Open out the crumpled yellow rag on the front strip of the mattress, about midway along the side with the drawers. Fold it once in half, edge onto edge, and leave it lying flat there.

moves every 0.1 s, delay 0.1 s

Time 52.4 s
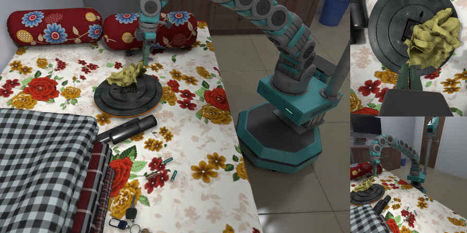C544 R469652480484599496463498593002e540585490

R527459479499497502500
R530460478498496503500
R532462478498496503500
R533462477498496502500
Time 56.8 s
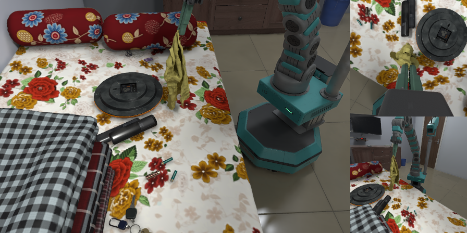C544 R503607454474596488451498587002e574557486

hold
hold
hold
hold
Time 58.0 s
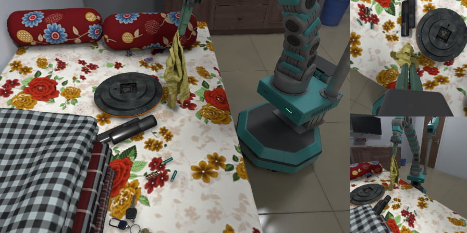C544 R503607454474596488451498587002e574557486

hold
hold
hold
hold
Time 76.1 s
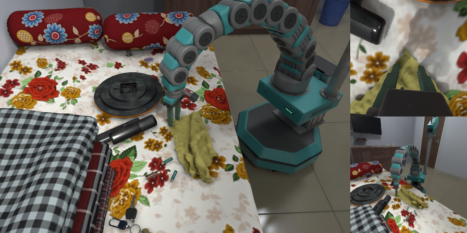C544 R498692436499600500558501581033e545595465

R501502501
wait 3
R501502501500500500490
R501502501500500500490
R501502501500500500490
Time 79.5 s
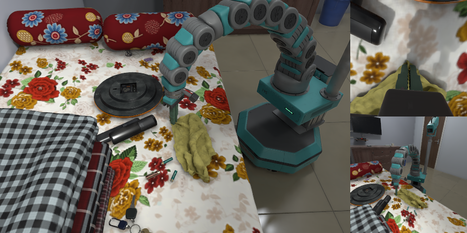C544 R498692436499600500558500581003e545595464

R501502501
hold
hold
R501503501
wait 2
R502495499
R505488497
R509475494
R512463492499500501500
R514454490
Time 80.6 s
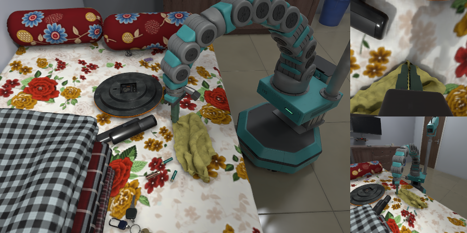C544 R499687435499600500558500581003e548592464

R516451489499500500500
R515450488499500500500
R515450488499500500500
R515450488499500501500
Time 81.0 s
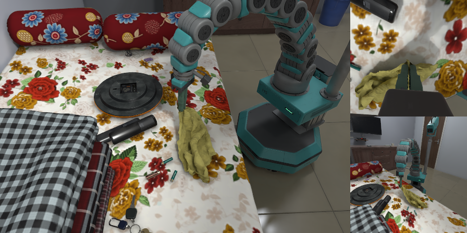C544 R506666430498600498558503581003e557581464

R516450488
R518451489499500501500
R521454489498500501500
R524454490496500503500
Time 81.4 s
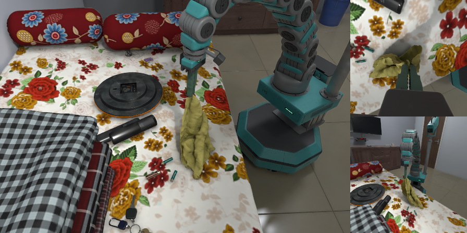C544 R513644424495600497558505581003e565572462

R525456490493499505500
R528455491492500506500
R530456492492500506500
R530457492492500506500
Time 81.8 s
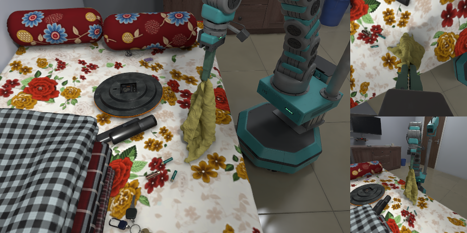C544 R524625419488599488557516581003e578561466

R530457492492500506500
R530457491492500505500
R530456491492500505500
R528460492493500505500
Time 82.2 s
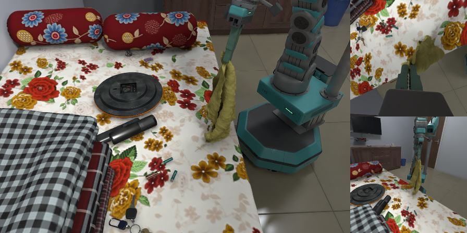C544 R538606415479595477555531578003e594552473

R525464493494499505500
R518473496495499504500
R511483498497500502500
R505493499498500501500
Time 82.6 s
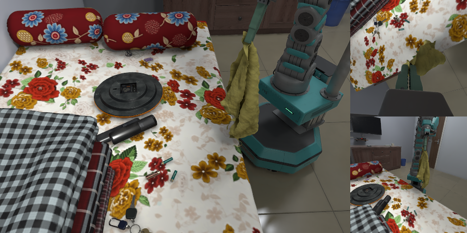C544 R548591412473591469552542575003e605547477

hold
hold
R500499502
hold
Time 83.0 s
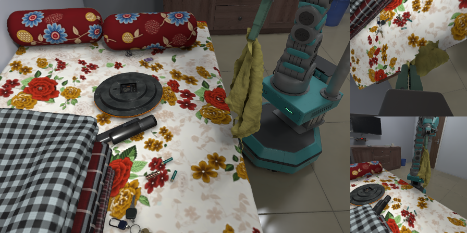C544 R549589411472590467551543574003e606546478

hold
hold
hold
hold
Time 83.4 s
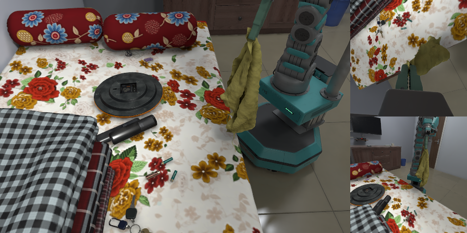C544 R549589411472590467551543574003e606546478

hold
hold
hold
hold
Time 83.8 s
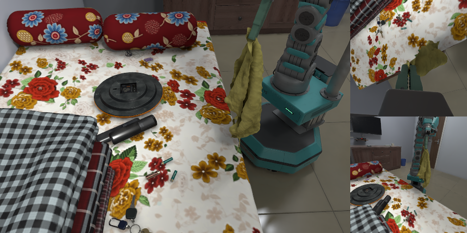C544 R549589411472590467551543574003e606546478

hold
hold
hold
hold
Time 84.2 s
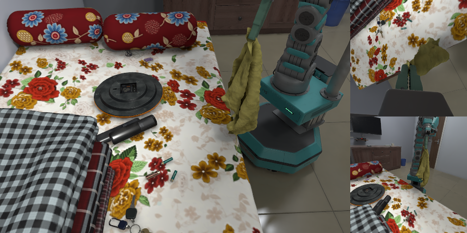C544 R549589411472590467551543574003e606546478

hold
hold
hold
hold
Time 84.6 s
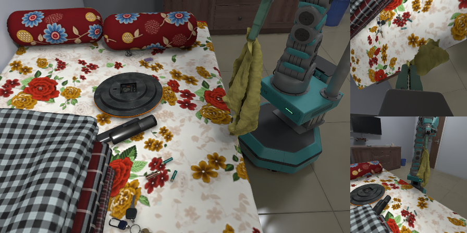C544 R549589411472590467551543574003e606546478

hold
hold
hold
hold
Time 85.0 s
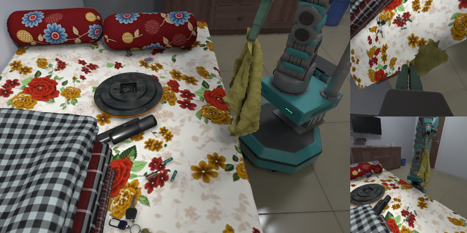C544 R549589411472590467551543574003e606546478

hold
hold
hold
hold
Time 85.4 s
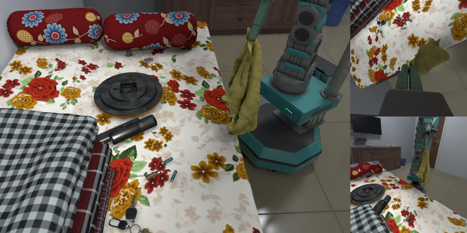C544 R549589411472590467551543574003e606546478

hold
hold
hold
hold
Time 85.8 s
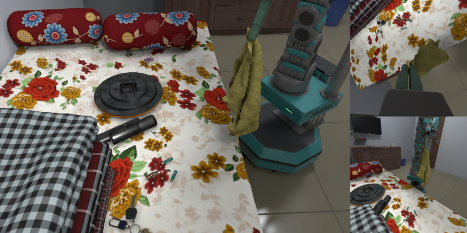C544 R549589411472590467551543574003e606546478

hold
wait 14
R500499502
R502501508501500500500
R504503516502500499500
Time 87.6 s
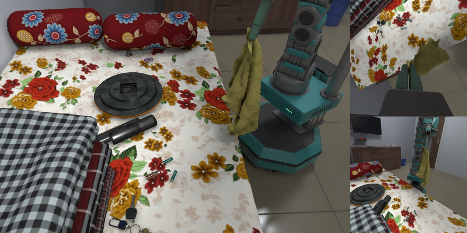C544 R549589411472590467551543574003e606546478

R506506529503499499500
R508509541505498498500
R511511549507498497500
R511512552507498497500e509497532
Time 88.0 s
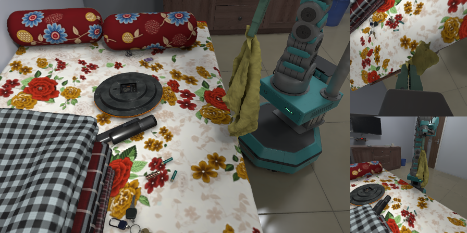C544 R552592423474592471551539577003e609545486

R512513554508497497500e510499535
R512513554508497497500
R512513554508498497500
R510513554508498498500
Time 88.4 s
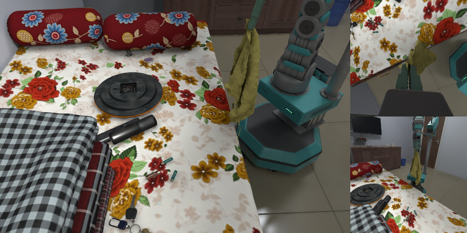C544 R557598446478595480549529582003e614544501

R507516553508498497500
R502519551508498497500
R490525544506498496500
R480532536504499495500
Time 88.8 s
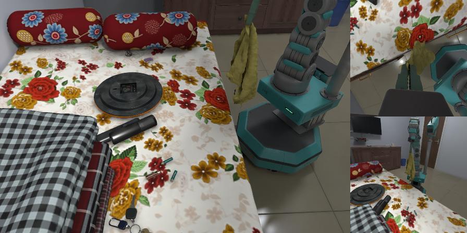C544 R560606469483598489547518586003e618546514

R473536529503500496500e472513513
R471537526503500496500e470514510
R471537525503500496500e469515508
R471538525503501497500e468516507
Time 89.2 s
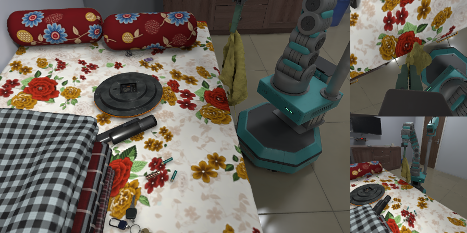C544 R550621482490599494547510588003e607551521

R470538525503500497500
R470537524503500496500
R469537520503500496500
R468538513503500497500
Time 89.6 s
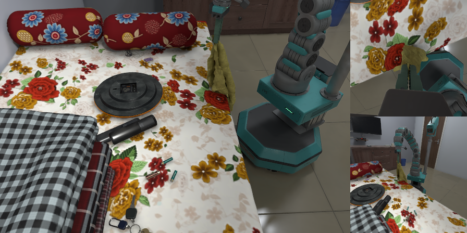C544 R537638493497600497547504588003e592559524

R468534495502500499500
R468529476
R470525464
R473524459
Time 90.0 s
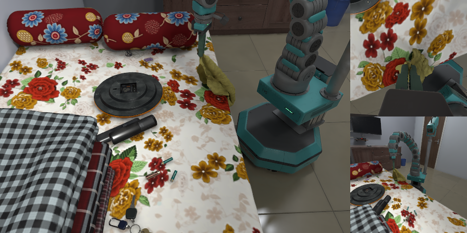C544 R524653491501600500548499588003e576566517

R473523458
R473523458
R473522458
R474523457
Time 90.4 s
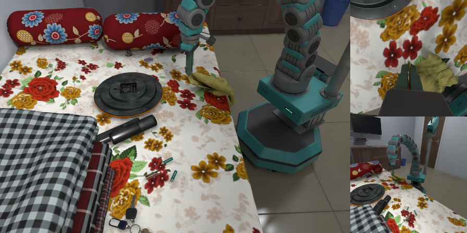C544 R512663474501600501548499588003e562573500

R476521455
R480521453
R488519451
R494517448
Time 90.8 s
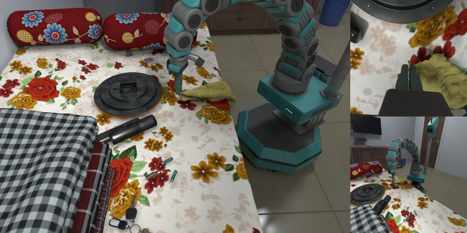C544 R501674455501600501548499588003e551583482

R499517447
R500516447
R501516447
R501516447
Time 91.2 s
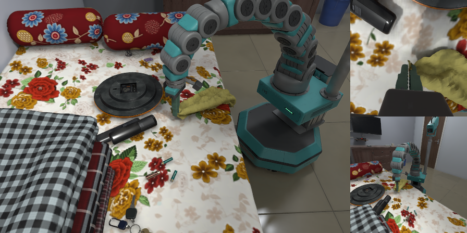C544 R500681433500600501548499588003e549591463

R501515451
R501514456
R500509468
R501505481e501515482
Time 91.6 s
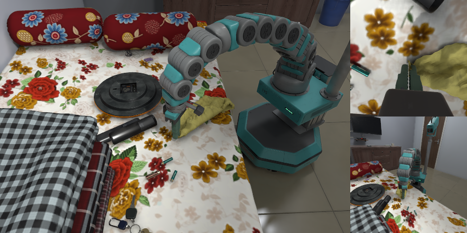C544 R500688412500600501548499588003e548601445

R501501492e501509491
hold
hold
hold
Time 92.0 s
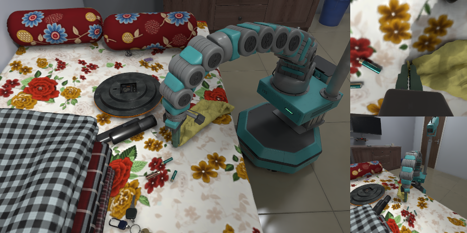C544 R500690406500600500548500588003e548605440

R500499501
hold
hold
hold
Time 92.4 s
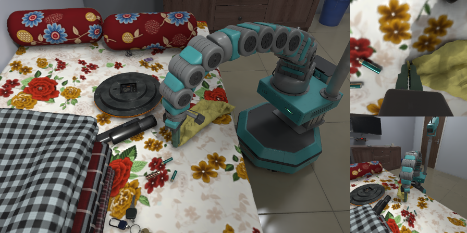C544 R500690406500600500548500588003e548605440

hold
hold
hold
hold
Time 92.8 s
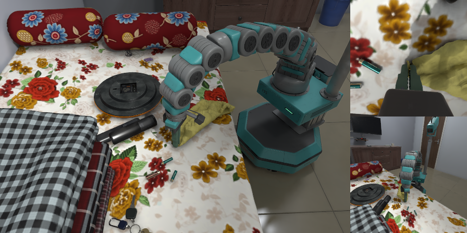C544 R500690406500600500548500588003e548605440

hold
hold
hold
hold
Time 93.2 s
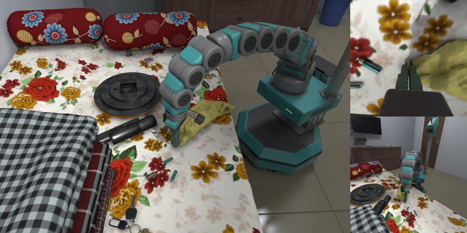C544 R500690406500600500548500588003e548605440

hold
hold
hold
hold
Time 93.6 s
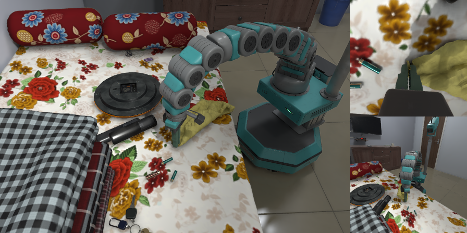C544 R500690406500600500548500588003e548605440

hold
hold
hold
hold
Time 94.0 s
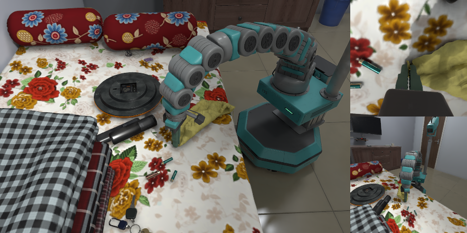C544 R500690406500600500548500588003e548605440

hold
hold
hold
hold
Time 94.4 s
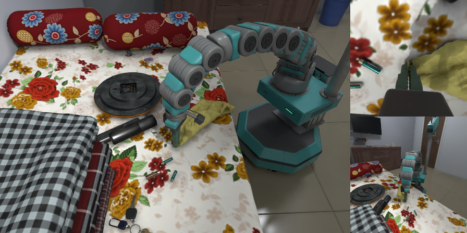C544 R500690406500600500548500588003e548605440

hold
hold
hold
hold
